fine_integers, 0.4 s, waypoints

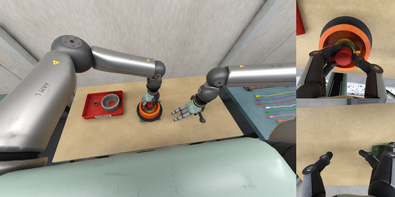R 351 -301 161, 1 0 -100, -4 100 0, 69, tips 0 -44 145, 23 101 131, 0 43 147, -23 101 131. L 463 -72 146, 0 6 -100, 0 -100 -6, 37, tips 0 22 142, 23 -18 144, 0 -32 147, -23 -20 144. Base. Head -7 56. Camera 122 -12 738, 55 -7 -83, -13 -99 0
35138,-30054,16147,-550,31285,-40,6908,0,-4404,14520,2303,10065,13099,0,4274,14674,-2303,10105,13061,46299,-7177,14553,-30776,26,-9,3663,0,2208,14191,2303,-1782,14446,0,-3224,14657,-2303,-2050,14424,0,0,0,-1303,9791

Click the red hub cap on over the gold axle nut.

35235,-30064,16169,-573,31297,-47,6911,0,-4444,14519,2303,10279,12893,0,4326,14736,-2303,10340,12828,46283,-6976,14753,-30830,6,9,2205,0,-1086,12438,2303,-295,13964,0,-233,13790,-2303,-352,13876,1,6,3,-1317,9774
